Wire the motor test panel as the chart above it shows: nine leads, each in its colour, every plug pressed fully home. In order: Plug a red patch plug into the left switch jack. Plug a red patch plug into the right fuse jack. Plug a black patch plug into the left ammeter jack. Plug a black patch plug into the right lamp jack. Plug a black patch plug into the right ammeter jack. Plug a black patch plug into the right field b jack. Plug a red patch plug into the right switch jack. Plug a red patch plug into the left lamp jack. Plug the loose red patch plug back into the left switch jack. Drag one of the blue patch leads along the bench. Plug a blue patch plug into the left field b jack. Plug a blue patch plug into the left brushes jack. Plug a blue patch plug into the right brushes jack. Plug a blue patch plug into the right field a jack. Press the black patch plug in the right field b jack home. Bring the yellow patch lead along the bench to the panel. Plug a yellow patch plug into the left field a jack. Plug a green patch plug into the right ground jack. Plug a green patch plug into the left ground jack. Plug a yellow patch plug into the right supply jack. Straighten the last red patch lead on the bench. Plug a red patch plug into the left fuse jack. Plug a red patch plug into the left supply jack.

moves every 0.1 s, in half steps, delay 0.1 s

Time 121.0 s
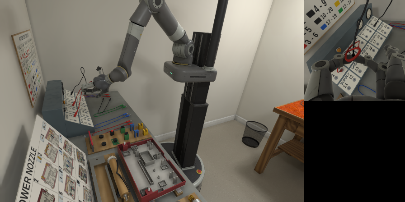C526 R403601482415550517540539583003t500484659i530594677m500510661r470594676e498475477

R465568475526512520500
R468570478518510513500
R473562482511506508500
R478550487
R484536490
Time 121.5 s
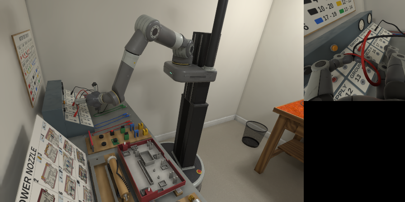C526 R394617476411531534543529585003t500484659i530594677m500510661r470594676e495505459

R494518496502498499500
hold
R502504499
hold
hold
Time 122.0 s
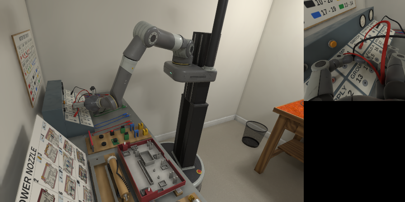C526 R391621475411531534543529585003t500484659i530594677m500510661r470594676e494510459

hold
R502502499
hold
hold
R489496505
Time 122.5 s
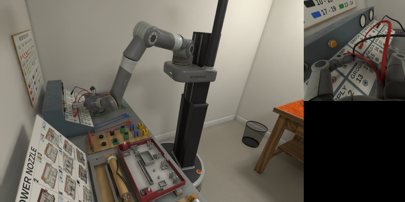C526 R391622475411531534543529585003t500484659i530594677m500510661r470594676e494510459

R478490514
R476494515
R480498508t500515490m500477485
R486504503t500512493i500498500m500482489r500498501
R491506500t500509494i500498501m500487492
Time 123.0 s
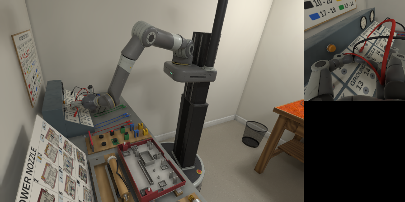C526 R387620477411531534543529586003t500484659i530594677m500510661r470594676e492510461

R496508500i500499500r500499501
R496508500i500501500
R496508500t500509495r500501499
R496508497t500510494i500502499m500484491r500501499
Rt500512493m500482489
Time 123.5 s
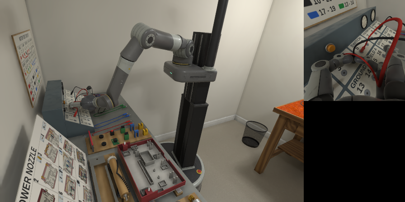C526 R385622477411531534542529586004t500484659i530593677m500510661r470593677e491513461

Rt500513492m500480487
Rt500515491m500478486
Rt500516490m500476484
Rm500475483
hold
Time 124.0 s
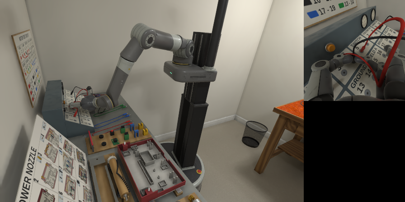C526 R385622477411531534542529586003t500484659i530594676m500510661r470594676e491513461

R500506500t500519487m500471479r500501500
R501510502t500520486m500470478
R501512502
R501514502
R501516502
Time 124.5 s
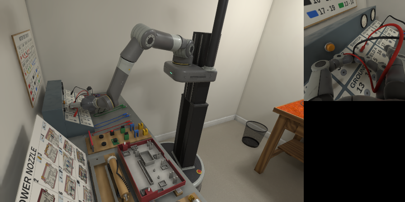C526 R385623477411531534542529586003t500483660i530594676m500510661r470595676e490513461

R498518501
hold
R498512501
Rt500520487m500469476
hold
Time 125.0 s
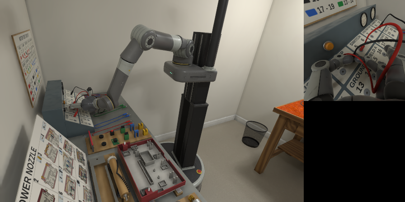C526 R385624478411531533542529586003t500484658i530594676m500511663r470595676e490515461

hold
R501506502t500518489i500502499m500470478r500502499
R503502501t500510494i500513493m500483486r500513493
Rt500499498i500525485m500499494r500524485
R501502502499500498500t500495500m500507496r500522486
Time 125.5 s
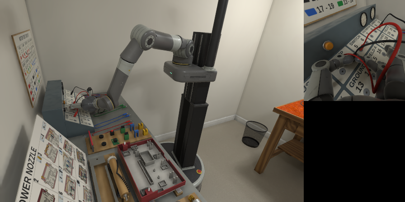C526 R386624478411531534542529586003t500485658i530597675m500511664r470598675e490514461

R499500503495496489500t500494500i500516489m500508497r500516489
R497496504490492480500t500494500i500510492m500508499r500510492
R498494505487490475500t500495500m500503500r500506495
R497492504487488475500
R497492504485488476500m500499501
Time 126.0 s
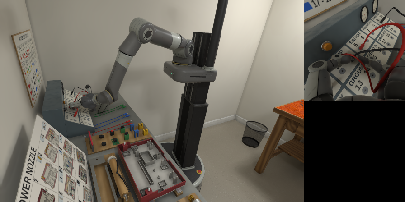C526 R385624478414544527542530586017t500479657i530623658m500519659r470623658e488505467

R497494504485490474500t500499501
R497494504484490472500t500503500m500499500
R497492504485488474500t500506499i500495504m500495498r500495504
R498492505485488474500t500508497i500493506m500492496r500493506
R498494505487490475500t500506498i500493506m500494497r500493506
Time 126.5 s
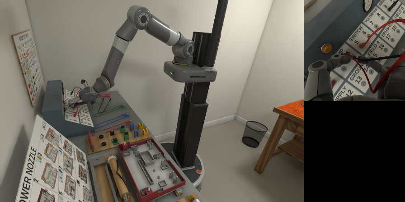C526 R385623478425566511541532586015t500479658i530624658m500517659r470624658e483491481

R497496504492494484500i500492506m500497499r500492506
Rt500496502i500506495m500506503r500506495
Rt500495502m500507503
R500498500499498498500t500494502m500507503
R500500500m500502501
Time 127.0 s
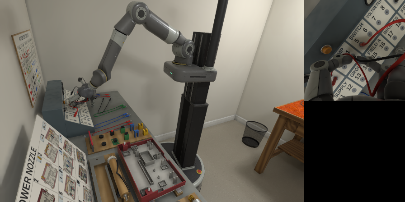C526 R385622479433574503540532586012t500482657i530621660m500516659r470621660e481486489

Rt500497501
hold
hold
Rt500501500
Rt500502500
hold
